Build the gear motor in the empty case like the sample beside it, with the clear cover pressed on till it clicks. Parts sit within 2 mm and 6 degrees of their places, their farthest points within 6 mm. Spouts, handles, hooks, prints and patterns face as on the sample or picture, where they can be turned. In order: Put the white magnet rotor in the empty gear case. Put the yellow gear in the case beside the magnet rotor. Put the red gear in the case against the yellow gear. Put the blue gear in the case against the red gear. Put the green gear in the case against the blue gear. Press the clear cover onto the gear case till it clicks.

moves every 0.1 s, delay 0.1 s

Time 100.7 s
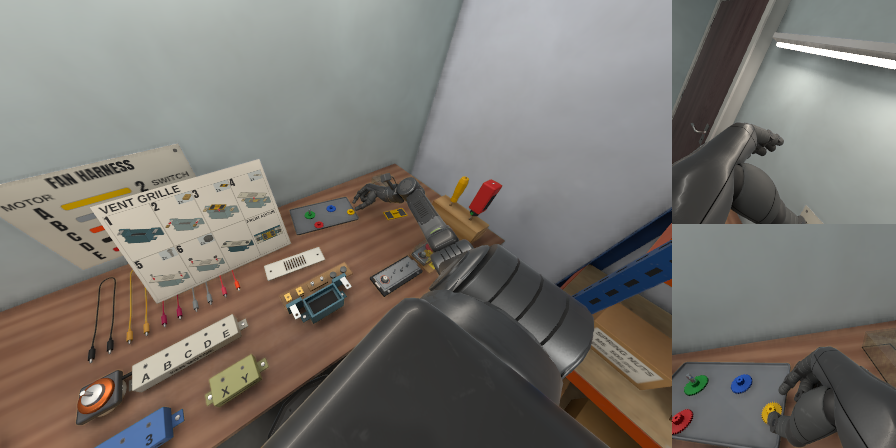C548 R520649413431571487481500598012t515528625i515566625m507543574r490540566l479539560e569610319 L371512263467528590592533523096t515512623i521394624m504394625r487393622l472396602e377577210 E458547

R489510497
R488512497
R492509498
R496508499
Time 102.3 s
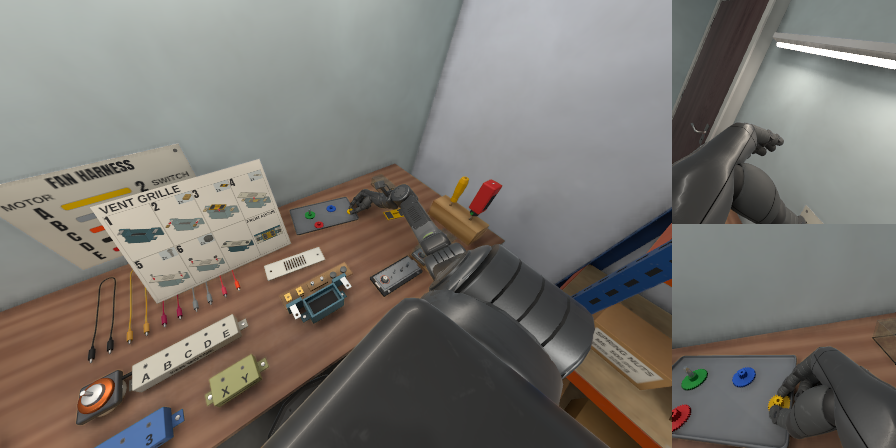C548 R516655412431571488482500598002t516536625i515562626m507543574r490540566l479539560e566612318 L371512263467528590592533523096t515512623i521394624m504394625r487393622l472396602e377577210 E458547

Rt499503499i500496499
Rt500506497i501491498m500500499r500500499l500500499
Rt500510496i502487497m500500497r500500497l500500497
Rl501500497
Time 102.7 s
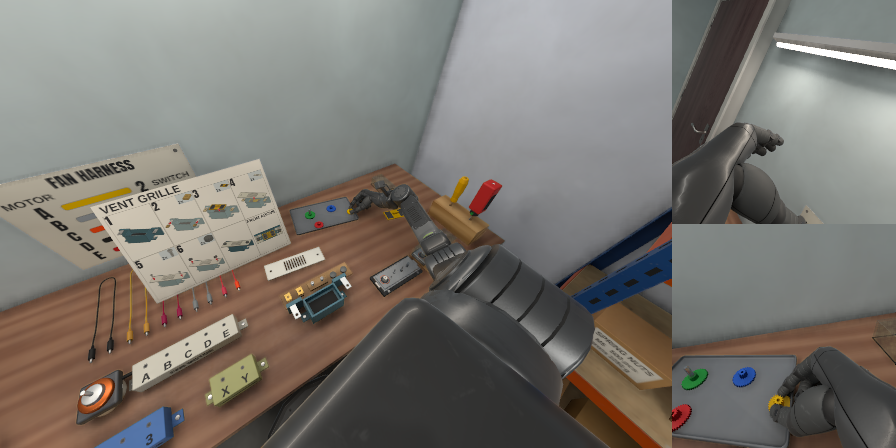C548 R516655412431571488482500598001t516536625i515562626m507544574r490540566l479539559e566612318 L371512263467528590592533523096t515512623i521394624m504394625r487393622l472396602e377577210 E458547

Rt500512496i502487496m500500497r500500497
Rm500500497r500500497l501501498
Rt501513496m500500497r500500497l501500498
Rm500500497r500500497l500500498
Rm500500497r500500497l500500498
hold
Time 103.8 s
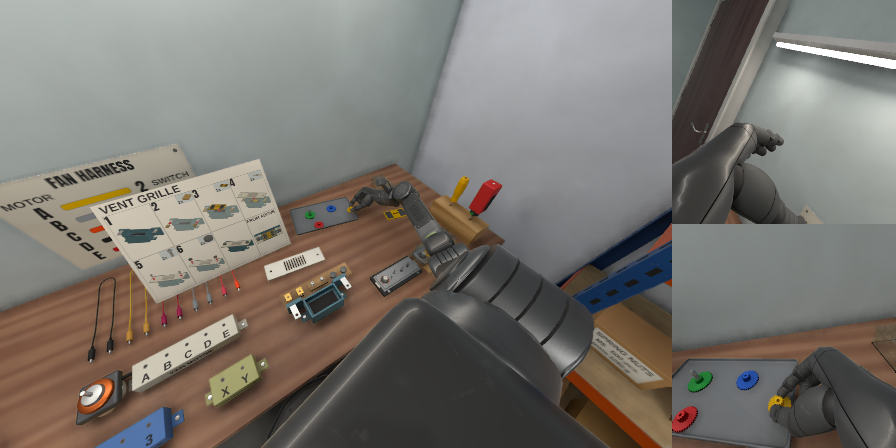C548 R517650410431571486480500598001t516536625i515562626m507544564r490541558l479540552e569612317 L371512263467528590592533523096t515512623i521394624m504394625r487393622l472396602e377577210 E458547

R515483450500484501500t500508498i501492498
R517486448500482501500t500510497i501490497r500501500
R517488448499481500500t501511497i502489497r500501499
R516490447499481500500t501512496i502488496m500500499l500500499
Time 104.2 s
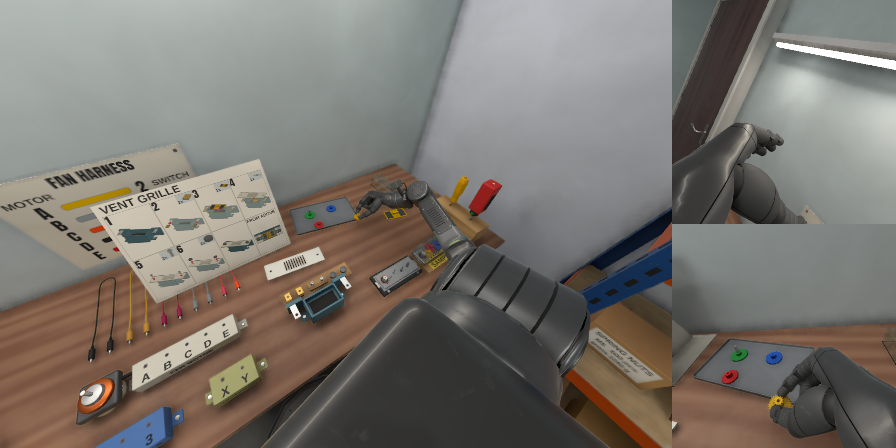C548 R523644392435571473461500592002t515536625i515562626m507545564r490542558l478541552e580611308 L371512263467528590592533523096t515512623i521394624m504394625r487393622l472396602e377577210 E458547

R516491447500481500500t501513496i502487496
R517493447500482501500r500500499
R517494447500482501500
R517496446499481500500
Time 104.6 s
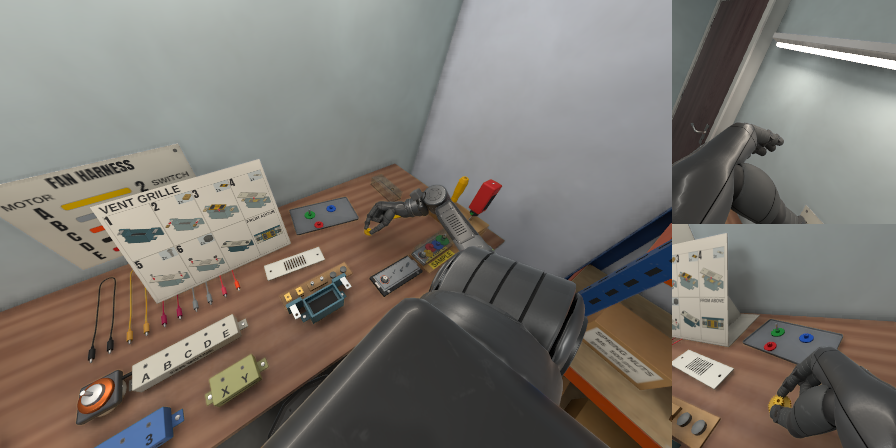C548 R529640371444571458440500580002t515536625i515562626m507545563r490543557l478541551e588610298 L371512263467528590592533523096t515512623i521394624m504394625r487393622l472396602e377577210 E458547

R517498447499481500500
R517500447499482500500e516493476
R517504448500482501500e514493475
R515509456500485501500
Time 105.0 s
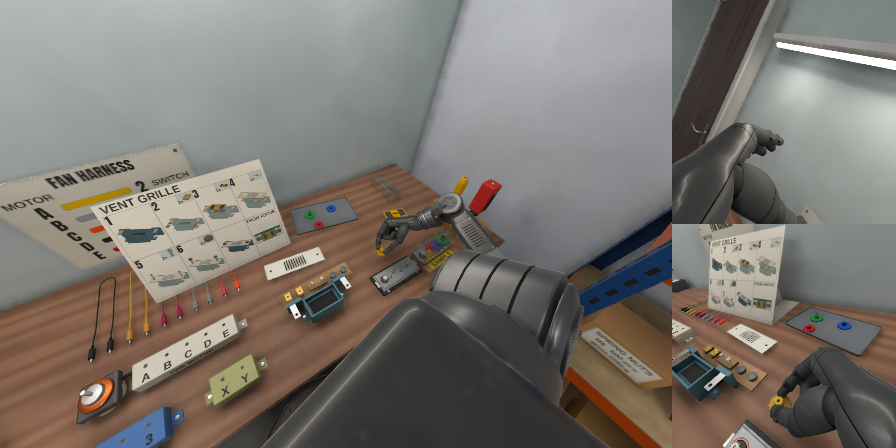C548 R537640350456571446423500563002t515536625i515562626m507545563r490543556l478541551e594608288 L371512263467528590592533524096t515512623i521394624m504394625r487393622l472396602e377577210 E458547

R511513469499489500500
R506512483499494500500
R502507493t501509497i502490497
R500502499500499500500t500506498i501493498m500500501
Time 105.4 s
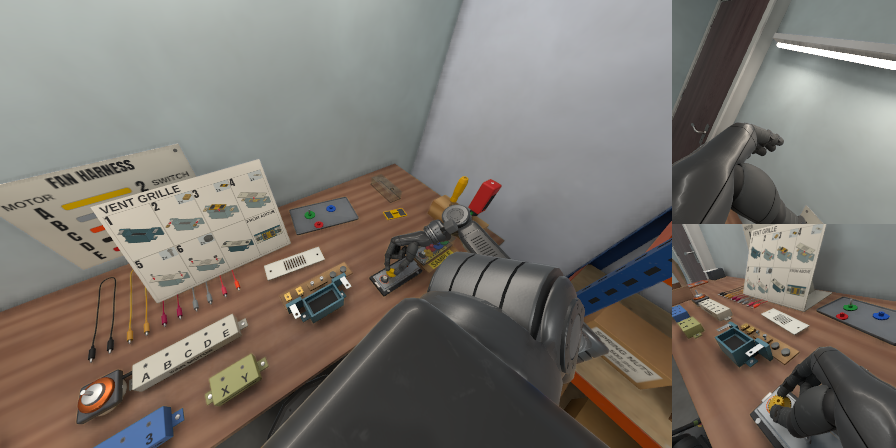C548 R542644337464571439414500550002t515536625i515562626m507545563r490543556l478541551e597606281 L371512263467528590592533524096t515512623i521394624m504394625r487393622l472396602e376577211 E458547

Rm500500502r500500502l501500501
Rm500499503r500499502l501499502
Rr500499502
hold
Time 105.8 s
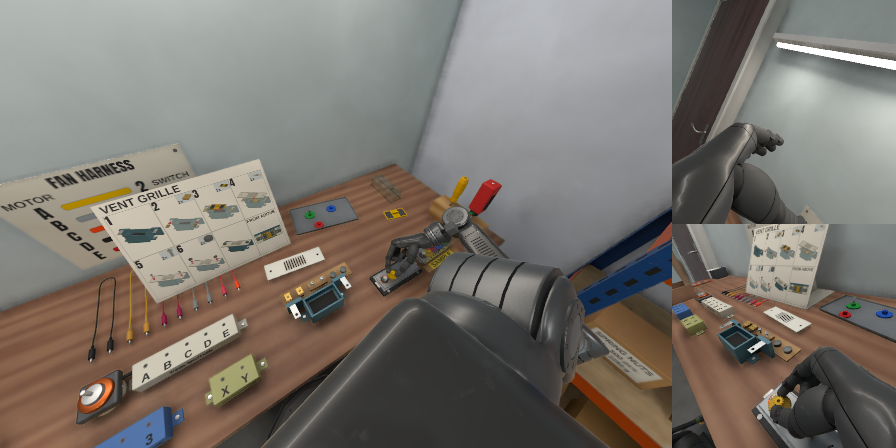C548 R542645336465571439413500550002t515536625i515562626m507544566r490542558l479541553e597607281 L371512263467528590592533524096t515512623i521394624m504394625r487393622l472396602e376577211 E458547

R498499501
R498500501
hold
hold
hold
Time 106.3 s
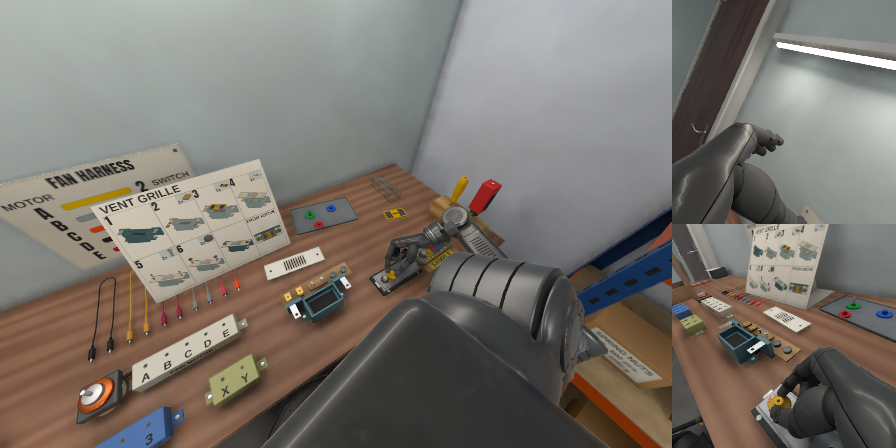C548 R542645336465571439413500550001t515536625i515562626m507544566r490542559l479540553e597607281 L371512263467528590592533524096t515512623i521394624m504394625r487393622l472396602e376577211 E458547

R500500500
R500502501
R500503501
R499503500
R499503500
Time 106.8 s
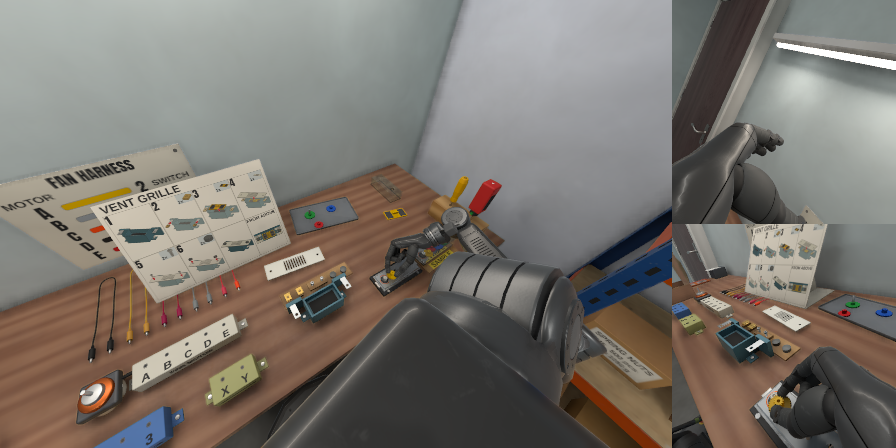C548 R542646337465571439413500550001t515536625i515562626m507544566r490542559l479540553e596607281 L371512263467528590592533524096t515512623i521394624m504394625r487393622l472396602e376577211 E458547

R499503500
R499504500
R499504500
R499505500
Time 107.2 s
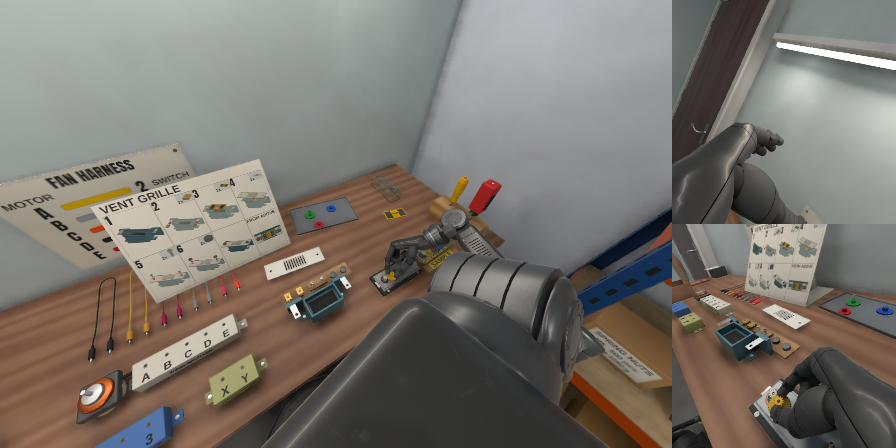C548 R542647336465571439413500550001t515536625i515562626m507544566r490542559l479540553e596607281 L371512263467528590592533524096t515512623i521394624m504394625r487393622l472396602e376577211 E458547

R499505500
R499504500
hold
hold
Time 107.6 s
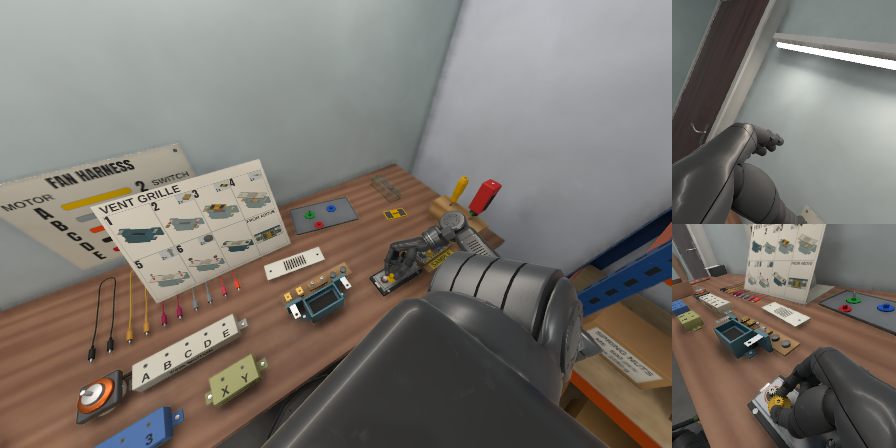C548 R542649336465571439413500550001t515536625i515562626m507544566r490542559l479540553e596608281 L371512263467528590592533524096t515512623i521394624m504394625r487393622l472396602e376577211 E458547

hold
Rt501505498i501494498m499500502r500500501l500500501
Rt500500499i500498499m499500504r500499503l500499503
Rt500494500i500502500m500500504r500497504
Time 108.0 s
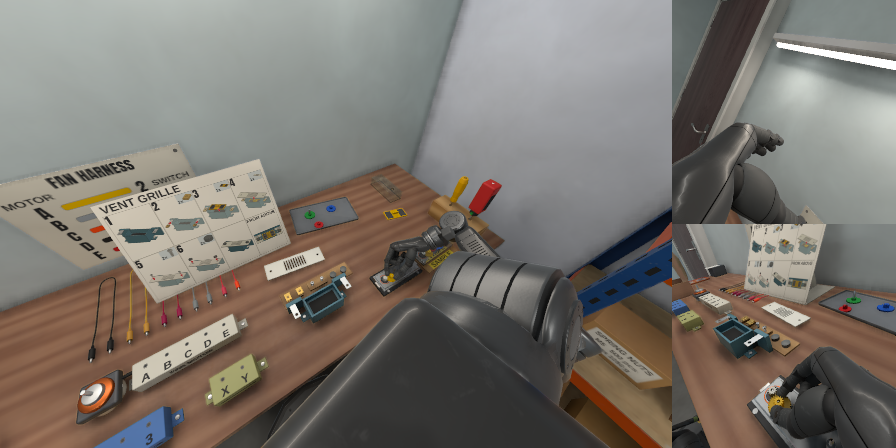C548 R542649336465571439413500550002t515536625i516561626m506544567r490542559l479540554e595608281 L371512263467528590592533524096t515512623i521394624m504394625r487393622l472396602e376577211 E458547

Rt500493500i499504500m500501504r500499506
Rt500493500m500501503l500500502
Rm500500502
Rt500499500m500500502l500500502
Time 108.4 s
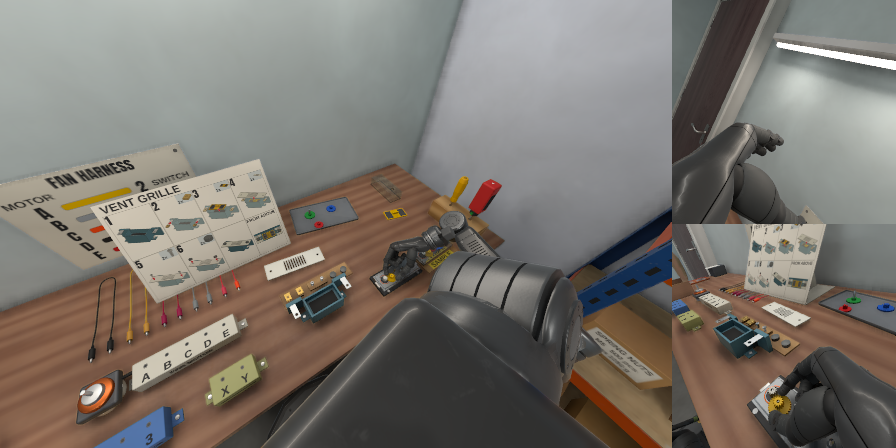C548 R542649336465571439413500550011t515529624i515565626m506544572r490540565l478539557e595608281 L371512263467528590592533524096t515512623i521394624m504394625r487393622l472396602e376577211 E458547

hold
R499493501t500498500i500502500m500500502l501500502
R498483502500501500500
R496476507499506499500
R492476513497512497500
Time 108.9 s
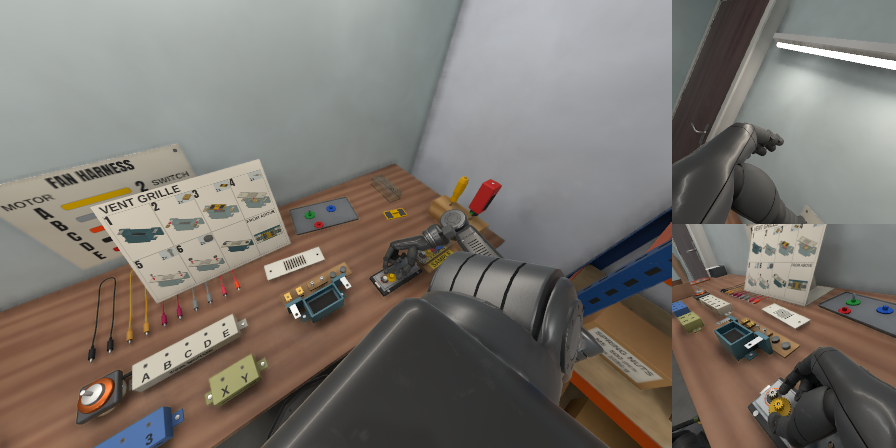C548 R542647337465571439413500550013t515527624i515567626m507544574r490540566l479539559e596607281 L371512263467528590592533524096t515512623i521394624m504394625r487393622l472396602e376577210 E458547

R488479519496517496500
R485483521497518496500
R483486522497519497500
R482489521498520496500
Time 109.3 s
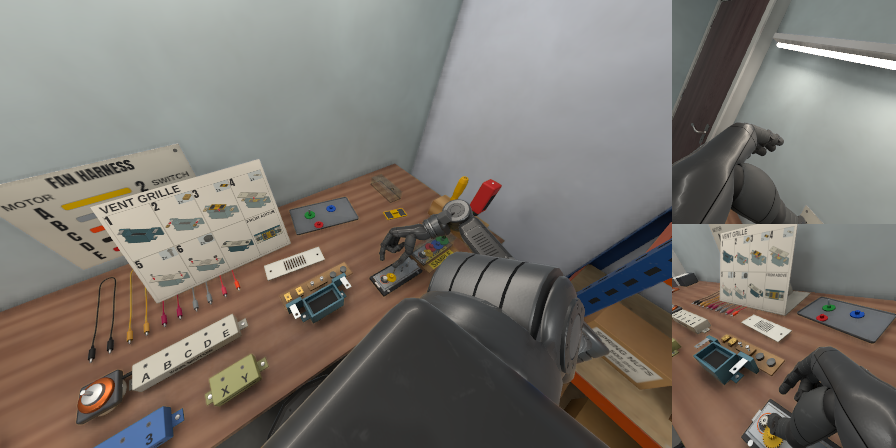C548 R538639343456570444425506566014t515526624i515567626m507544574r490540566l479539559e597606281 L371512263467528590592533524096t515512623i521394624m504394625r487393622l472396602e376577211 E458547

R482492520498520496500
R481493520498520496500
R480494520498520497500
R480495520499520497500
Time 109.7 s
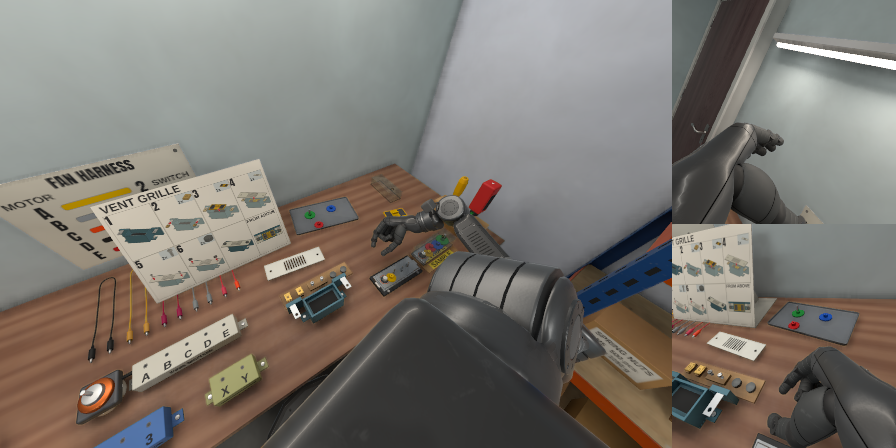C548 R531635352446571455445512583014t515526624i515567626m507544574r490540566l479539559e596607282 L371512263467528590592533524096t515512623i521394624m504394625r487393622l472396602e376577211 E458547

R480496520500520497500
R479497519500519497500
R479497519500520497500
R478498519500520498500
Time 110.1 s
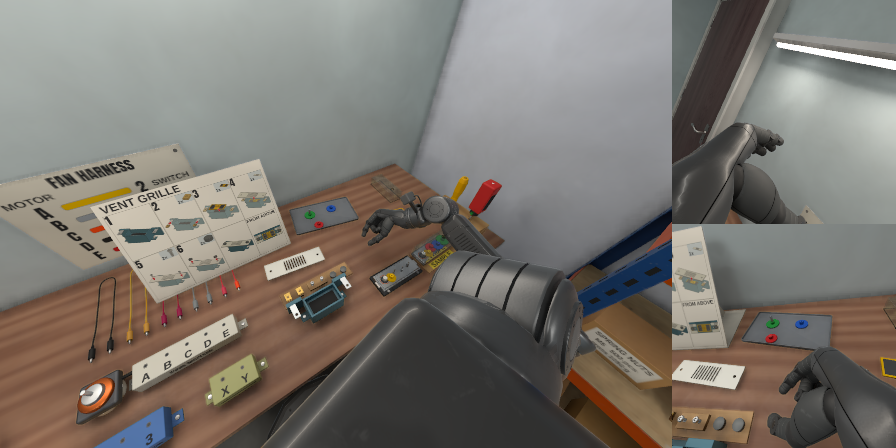C548 R523634360439573469469514594014t515526624i515567626m507544574r490540566l479539559e594609283 L371512263467528590592533524096t515512623i521394624m504394625r487393622l472396602e377577211 E458547

R478499518500520498500
R478500518500520498500
R478500517501520498500
R478501517501520498500
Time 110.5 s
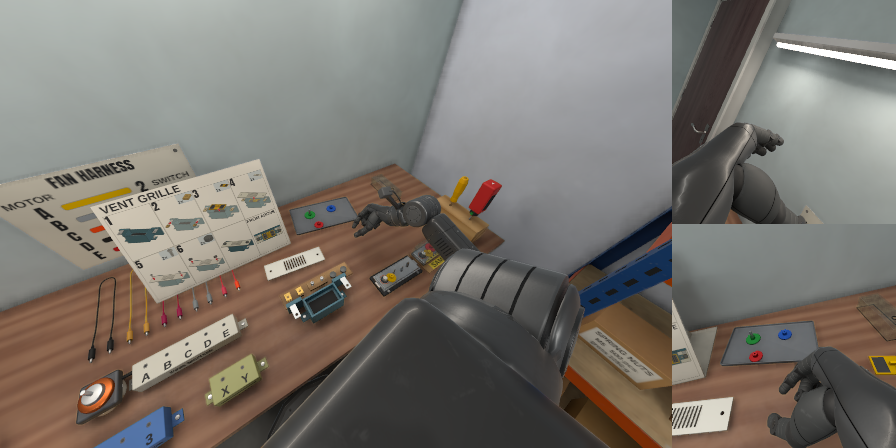C548 R515634368435575486496515599014t515526624i515567626m507544574r490540566l479539559e589613286 L371512263467528590592533524096t515512623i521394624m504394625r487393622l472396602e377577211 E458547

R478502517502520498500
R478504517502520498500
R478505516502520498500
R478506516503520498500
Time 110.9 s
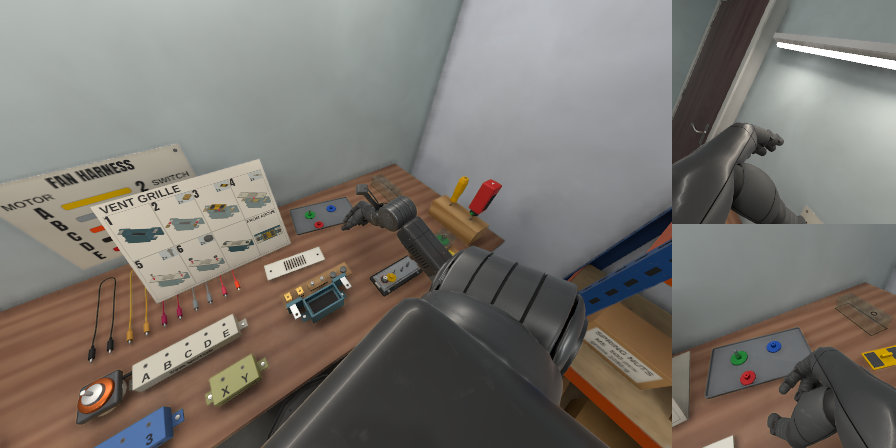C548 R506635376436576505523513597014t515526624i515567626m507544574r490540566l479539559e576622289 L371512263467528590592533524096t515512623i521394624m504394625r487393622l472396602e377577210 E458547

R479507515503520499500
R479508514504520499500e456515499
R479510513504520499500
R480511513505519500500
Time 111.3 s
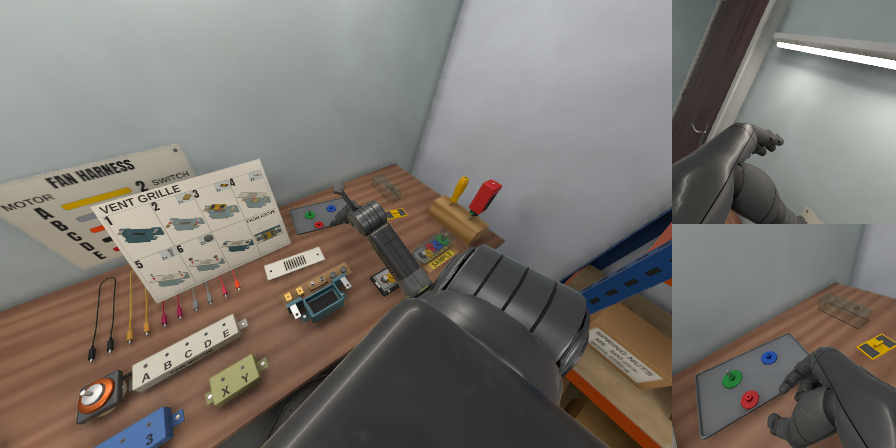C548 R498638383441577525548509587014t515526624i515567626m507544574r490540566l479539559e559629290 L371512263467528590592532524096t515512623i521394624m504394625r487393622l472396602e377577210 E458547

R481514512506519500500e459509495
R481517511507518500500e468505498
R483518509507515500500e480502502
R487518507506511501500e491499505
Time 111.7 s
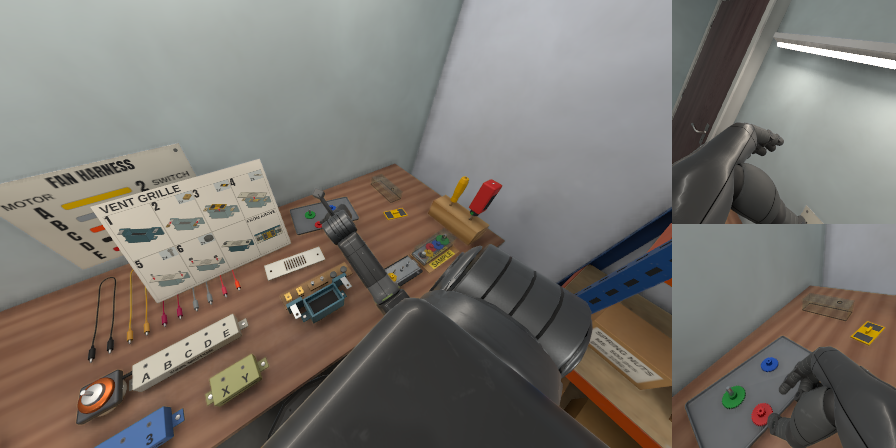C548 R491643388450574544569503573014t515526624i515567626m507544574r490540566l479539559e544632288 L371512263467528590592532524096t515512623i521394624m504394625r487393622l472396602e377577211 E458547

R493514504504507501500e498499505
Re500499503
hold
R501499500
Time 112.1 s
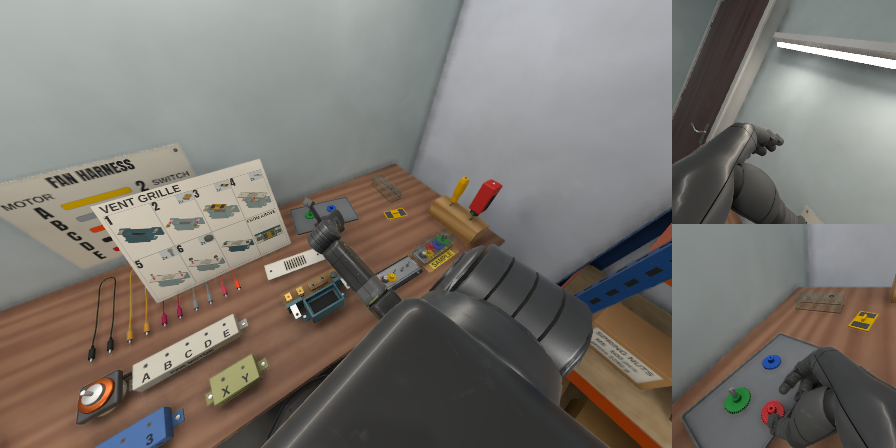C548 R487649390454571554576500565014t515526624i515567626m507544574r490540566l479539559e541632290 L371512263467528590592532524096t515512623i521394624m504394625r487393622l472396602e377577210 E458547

hold
R500500500
hold
R498503502e501499505
R496508507e501497510
R495511509e498497510
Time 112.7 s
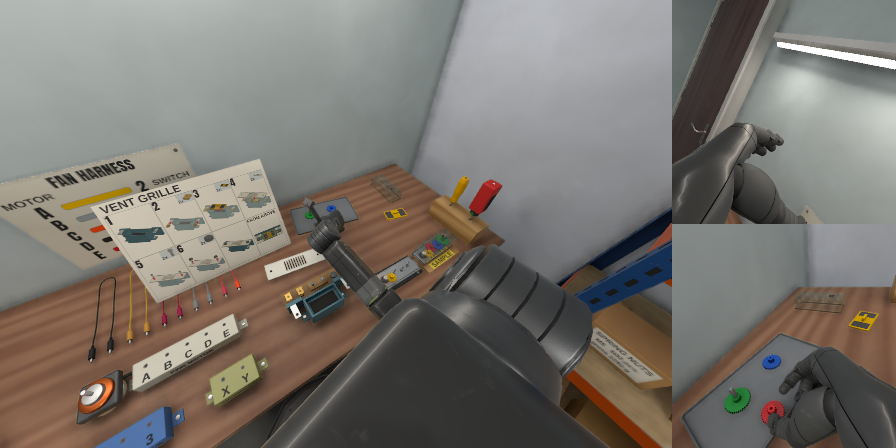C548 R487649391454571554576500565014t515526624i515567626m507544574r490540566l479539559e541632290 L371512263467528590592532524096t515512623i521394624m504394625r487393622l472396602e377577210 E458547

R496511507e496498506
R497509504e497500502
R499508501e498500500
R500506500e499500499
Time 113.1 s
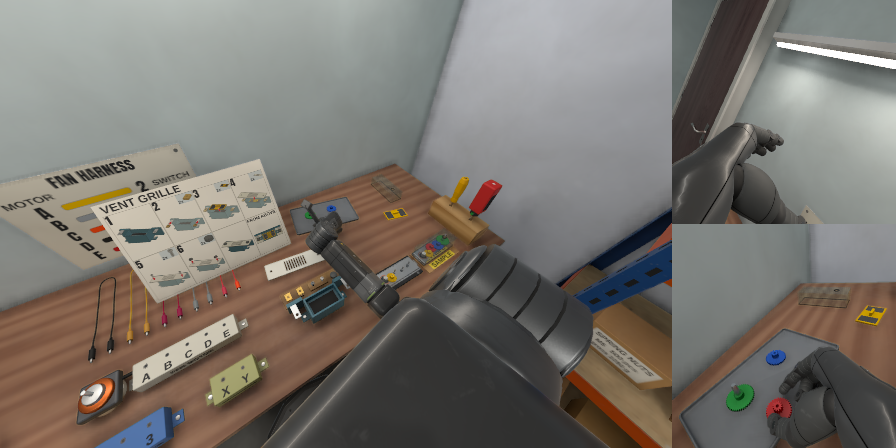C548 R485653393454571554576500565014t515526624i515567626m507544574r490540566l479539559e541631293 L371512263467528590592532523096t515512623i521394624m504394625r487393622l472396602e377577210 E458547

hold
hold
hold
R500500500t500505500i500494500
hold
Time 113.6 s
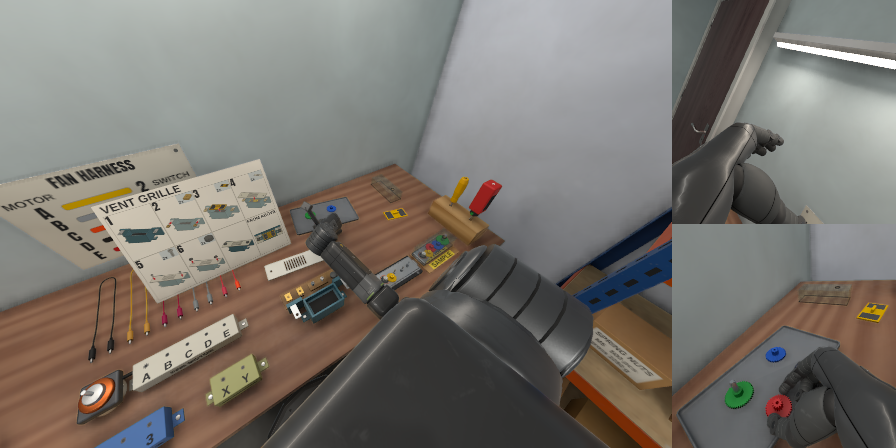C548 R485655394454571554576500565014t515526624i515567626m507544574r490540566l479539559e540631293 L371512263467528590592532524096t515512623i521394624m504394625r487393622l472396602e377577210 E458547

Rt500505500i501494500
Rt500504500i500500499
Rt500504500
Rt500504500
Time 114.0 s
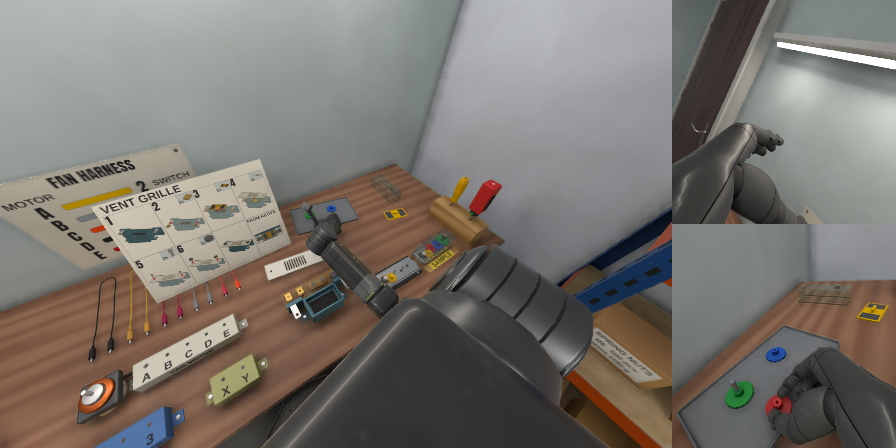C548 R485655394454571554576500565007t516531624i516562626m507544574r490540566l479539559e540631293 L371512263467528590592532524096t515512623i521394624m504394625r487393622l472396602e377577210 E458547

R501500500t499501499i500498500
Rt500505498i501493499m500499498r500500499l500500499
Rt500509497i502489497m500500497r500500497l500500497
Rt500506498i501494498m500500497
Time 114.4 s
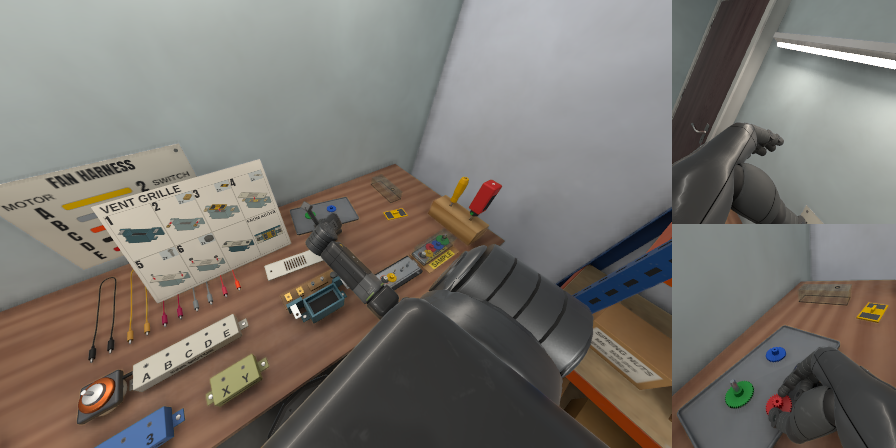C548 R485655394454571554576500565006t516532624i515562625m507544574r490540566l479539559e540631293 L371512263467528590592532524096t515512623i521394624m504394625r487393622l472396602e377577210 E458547

Rt500505499i501495499m500500497r500500497
Ri500495499m500500497r500500497l500501498
Rm500500497l500501498
Rm500500497r500501498
Rt500506498i501494498r500501498l500500499
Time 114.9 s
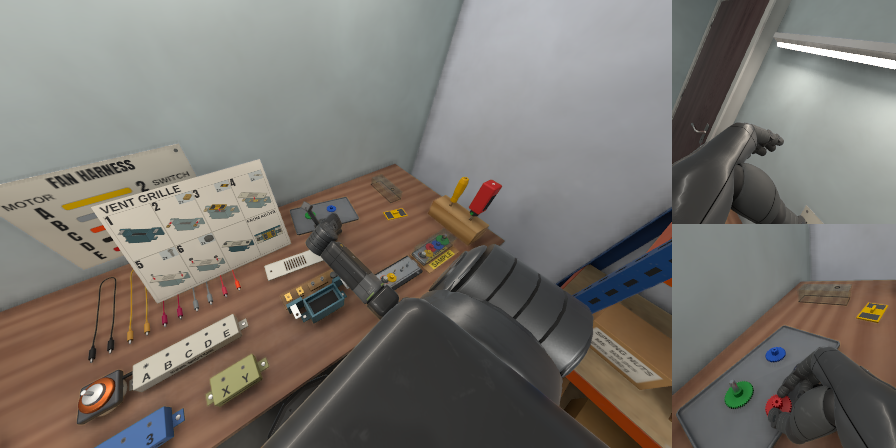C548 R485655394454571554576500565006t516532624i515562625m507544569r490540561l478540555e540631293 L371512263467528590592532524096t515512623i521394624m504394625r487393622l472396602e377577210 E458547

R500498500t500508498i501493498m500500497l500500498
R501489500499500500500t500509497i501491497m500500497r500501498l500501498
R504477500498498500500t500505499i501495499r500501498
R513469499495493499500
R522469497493487498500m500500501r499500500l501500501e535492514
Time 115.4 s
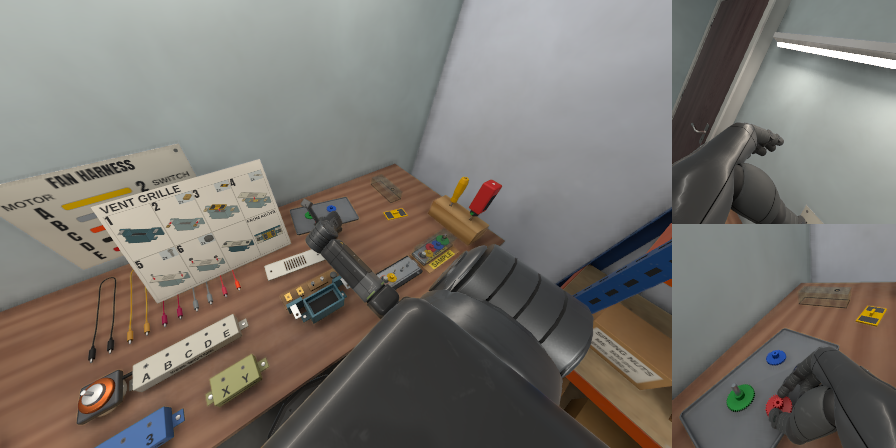C548 R486651393454571553576500566006t515532624i515562625m507544565r490542558l478541553e541631293 L371512263467528590592532523096t515512623i521394624m504394625r487393622l472396602e377577210 E458547

R527473494492483498500l501499501e547489514
R528478490493481499500i500495498r500500501
R528482487494480499500m500500501
R527485485495480499500
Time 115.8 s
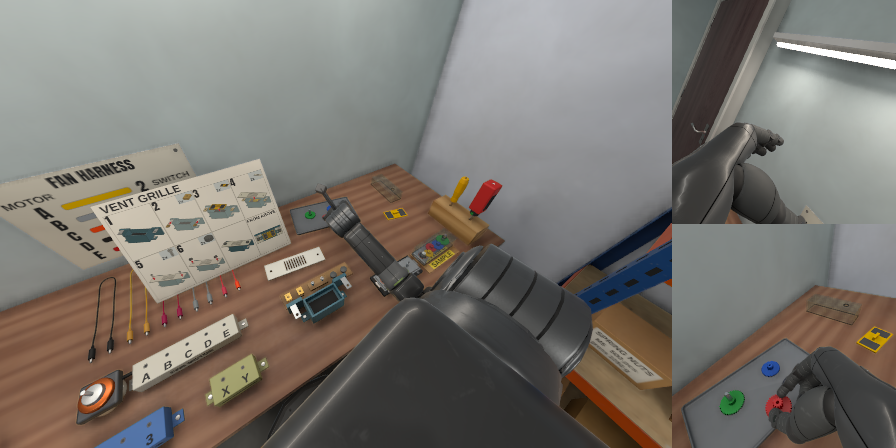C548 R494641390447577536561506579006t515532624i516562626m507544566r490542559l479541553e556627298 L371512263467528590592532523096t515512623i521394624m504394625r487393622l472396602e377577210 E458547

R526488484496480499500
R527489483496480500500
R526491482497479501500
R526492481498479501500
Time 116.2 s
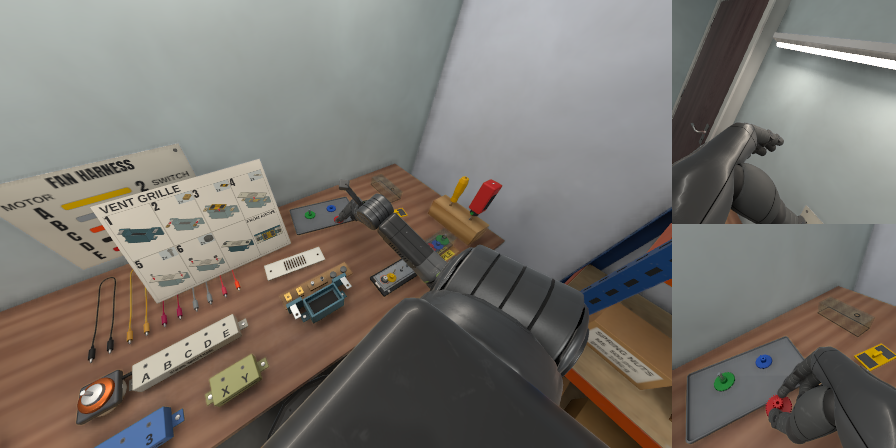C548 R505636384441579516538510592006t515532625i515562625m507544566r490542559l479540554e576619297 L371512263467528590592532523096t515512623i521394624m504394625r487393622l472396602e377577210 E458547

R525494480498480501500
R525495479499480501500e541467488
R524496478499480502500e536467487
R524497478499480502500e530470486
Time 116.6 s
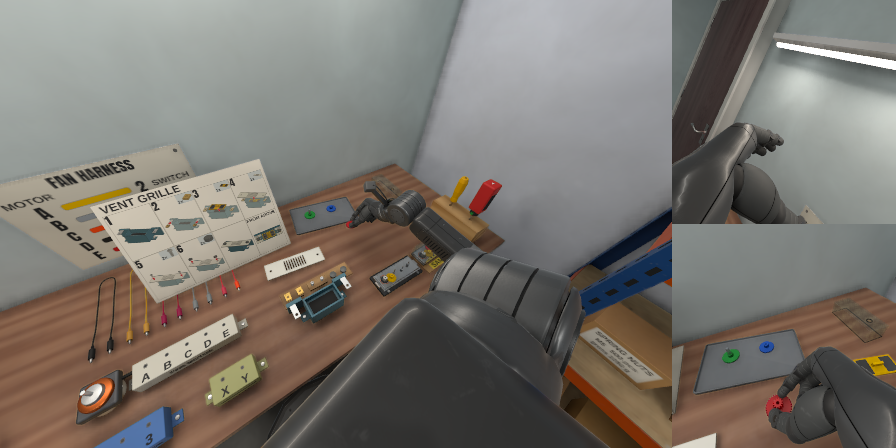C548 R515634375438579497511512599006t515532625i515562625m507544566r490542559l479540554e593607293 L371512263467528590592533523096t515512623i521394624m504394625r487393622l472396602e377577210 E458547

R524498478499480502500
R523500477500480502500
R523501476501480503500
R522501476501480504500
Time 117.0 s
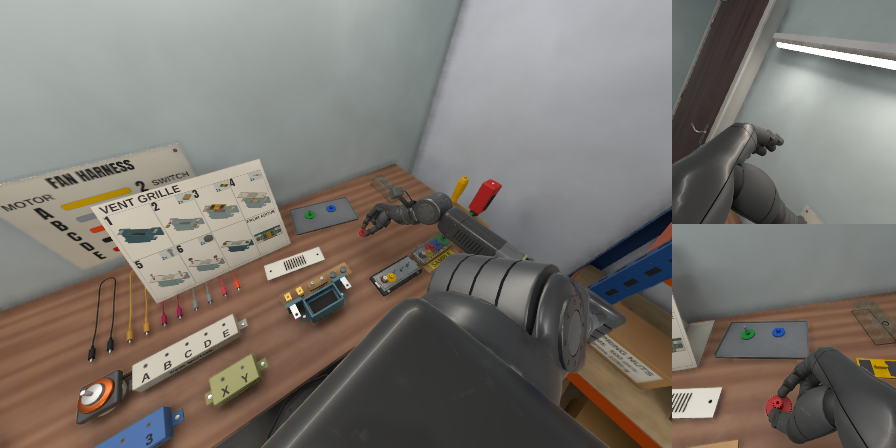C548 R525633364440577478481513597006t515531625i515562625m507544566r490542559l479540554e604596285 L371512263467528590592533523096t515512623i521394624m504394625r487393622l472396602e377577210 E458547

R522502476501480504500
R522504475501480504500
R522506474502480504500
R521508474502480505500
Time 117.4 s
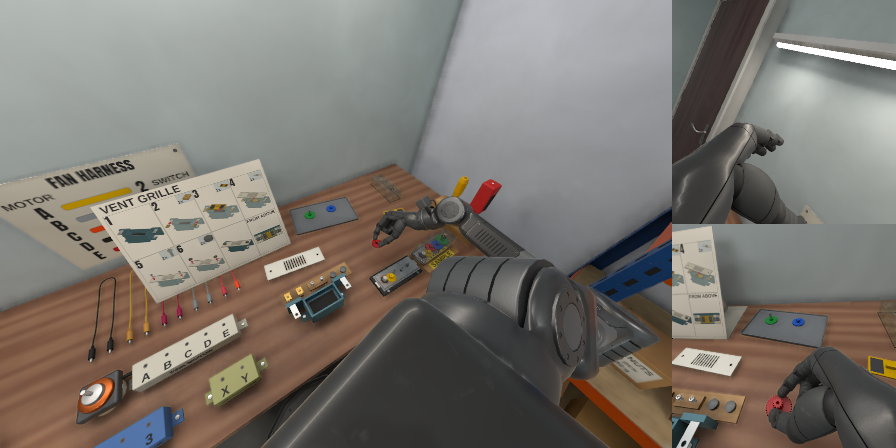C548 R534634356443575466458510590006t515532625i515562625m507544566r490542559l479540554e605596280 L371512263467528590592533523096t515512623i521394624m504394625r487393622l472396602e376577211 E458547

R521511474502480506500t500506498
R519514475502481506500
R515517480502485505500t500505499
R509518487502490503500i501496499
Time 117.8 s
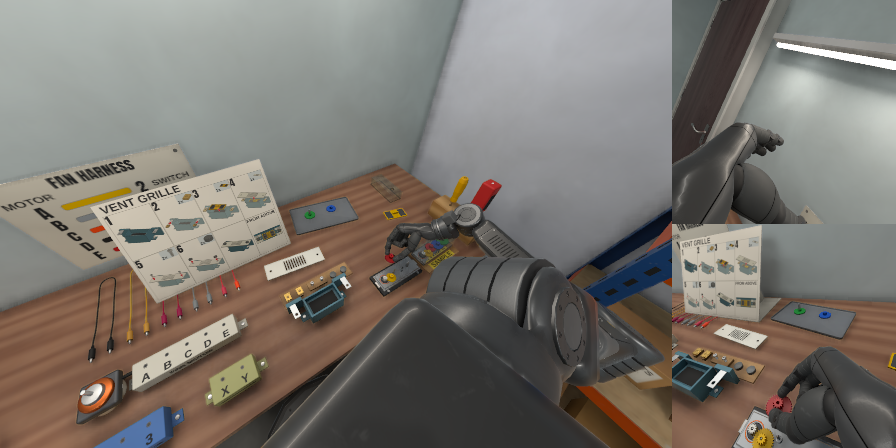C548 R542639345448572453436503577006t515532624i515562625m507544566r490542559l479540554e604598276 L371512263467528590592533523096t515512623i521394624m504394625r487393622l472396602e376577211 E458547

R504513493501495501500
R501505498500498500500
hold
hold
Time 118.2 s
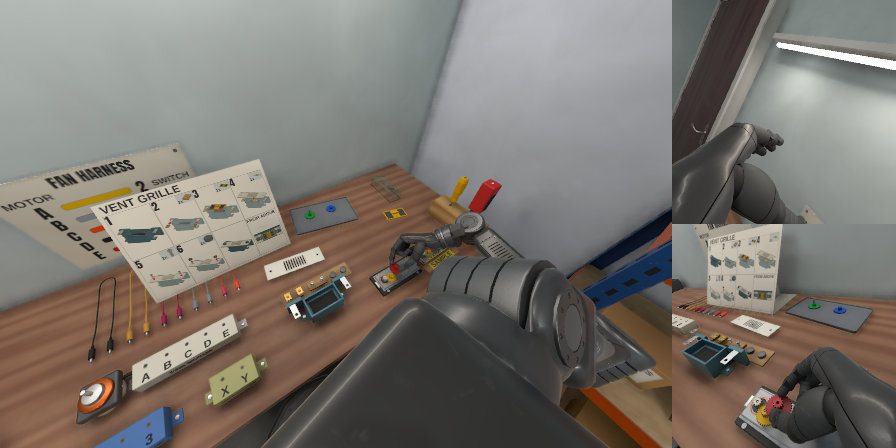C548 R545644341450571450429500570006t515532625i516562625m507544566r490542559l479540554e603600275 L371512263467528590592533524096t515512623i521394624m504394625r487393622l472396602e376577211 E458547

hold
hold
R498499500500500499500
R498500500501500498500
R498500500501500498500
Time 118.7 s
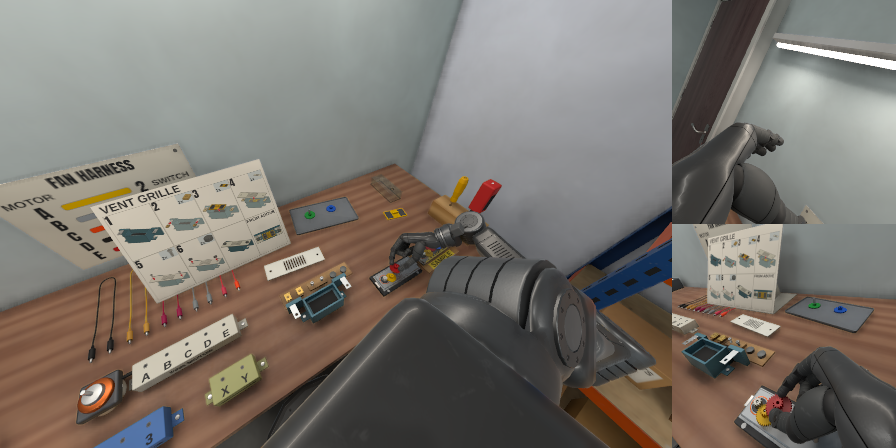C548 R545644341451571450429500570006t515532625i516562625m507544566r490542559l479540554e603600275 L371512263467528590592533524096t515512623i521394624m504394625r487393622l472396602e376577211 E458547

R499500500501500498500
R499500500500500498500
R499499500500500498500
R498499500501500498500
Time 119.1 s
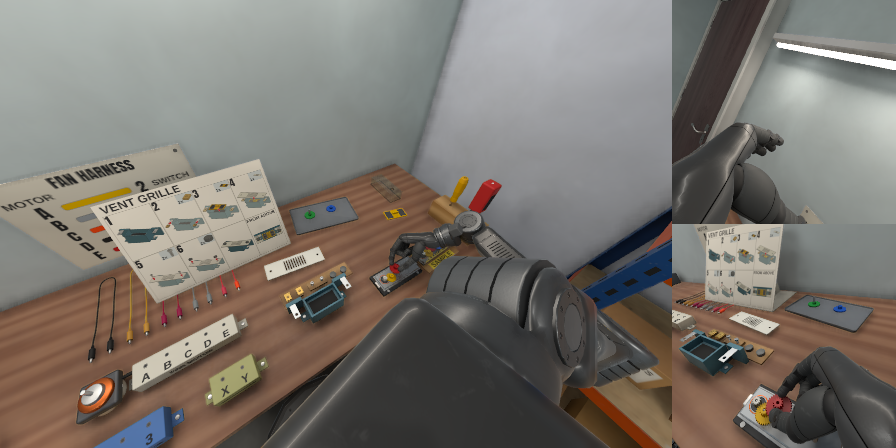C548 R545644341453573451429502570006t515532625i516562625m507544566r490542559l479540554e603599275 L371512263467528590592533524096t515512623i521394624m504394625r487393622l472396602e376577211 E458547

R498500501501500498500
R498500501501500497500
R499501500
R499501500
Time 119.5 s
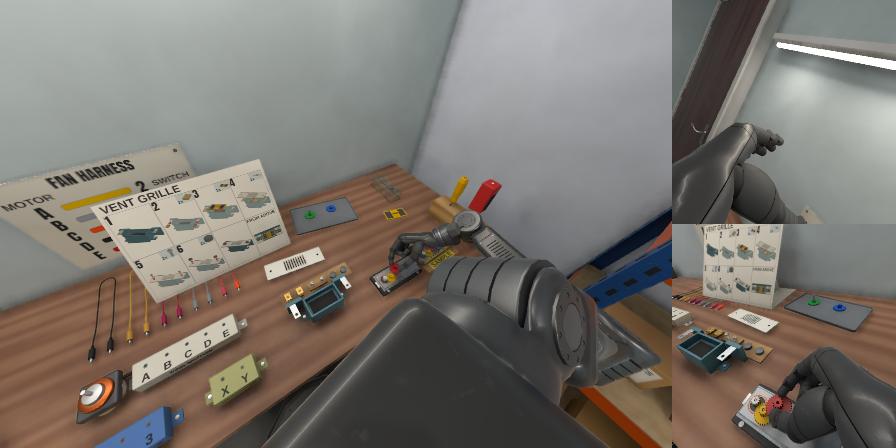C548 R545644341455575452429503570006t515532625i516562625m507544566r490542559l479540554e604599275 L371512263467528590592533524096t515512623i521394624m504394625r487393622l472396602e376577211 E458547

R499502500
R498502500
R499503500
R499505500
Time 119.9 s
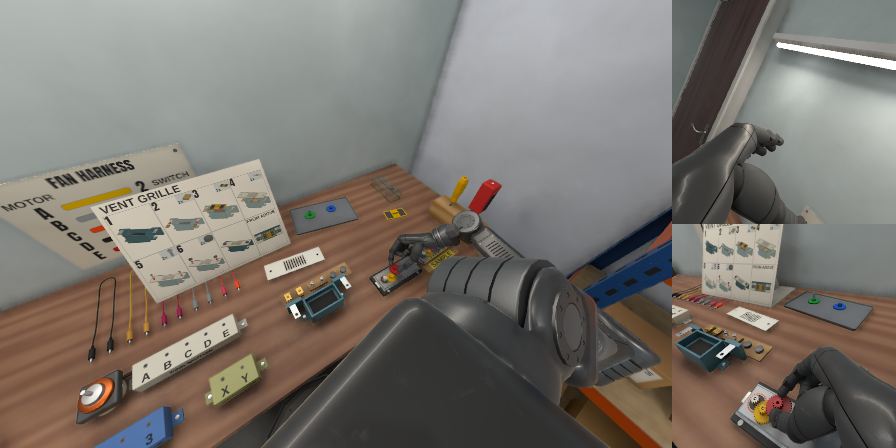C548 R545645341455575452429503570006t515532625i516562625m507544566r490542559l479540554e603599275 L371512263467528590592533524096t515512623i521394624m504394625r487393622l472396602e376577211 E458547

R499506500
R499506500
R499504501
hold
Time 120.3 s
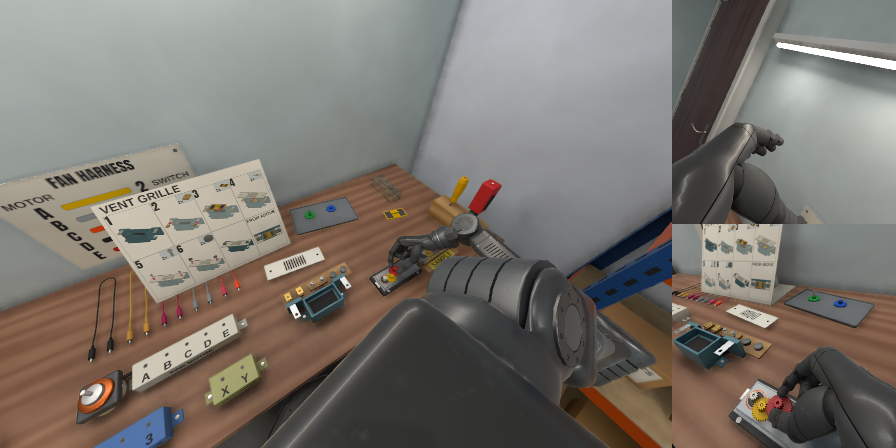C548 R545648341455575451429503570006t515532625i516562625m507544566r490542559l479540554e603600275 L371512263467528590592533524096t515512623i521394624m504394625r487393622l472396602e376577211 E458547

hold
hold
Rt501504499m500500501r500500501l500500501
Rt500500499i499500500m500499503r500499503l500500502
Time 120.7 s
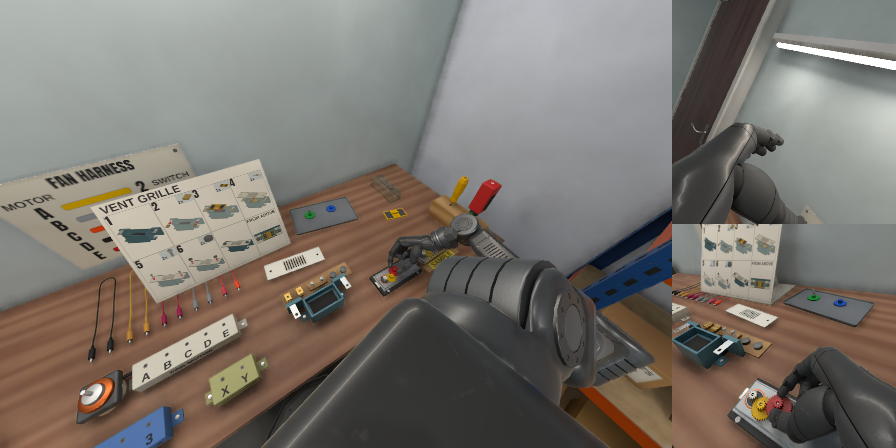C548 R545648341455575451429503570006t515532625i516562625m507544566r490542559l479540554e603600276 L371512263467528590592533524096t515512623i521394624m504394625r487393622l472396602e376577211 E458547

Rt500496500i499504500m499500505r500499505l500500503
Rt500495500i499506500r500500504l500500503
Rt500495500m499501504r500500503
Rm500500502r500500502l500500502
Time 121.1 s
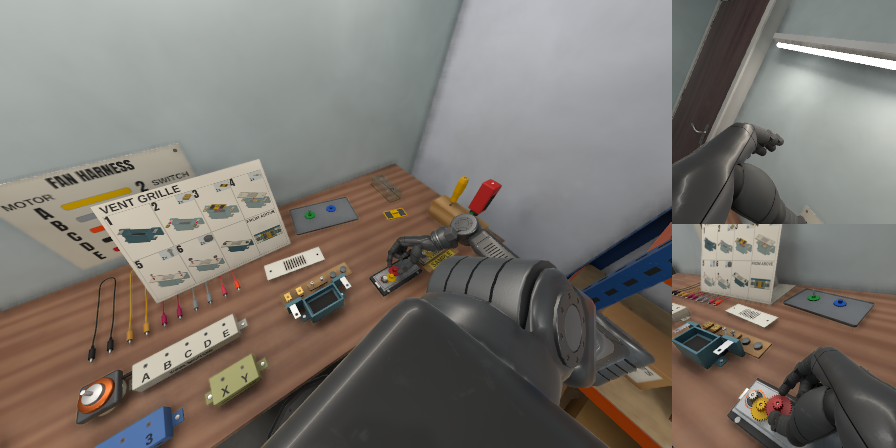C548 R545648341455575452429503570012t515528624i515566625m506544571r490541564l478540557e603600276 L371512263467528590592533524096t515512623i521394624m504394625r487393622l472396602e376577211 E458547

Rm500500502
Rr500499501
R498493501t500497500i500502500m500500501l500499501
R497482503500501499500l501499501
R492476513500505500500t500498500
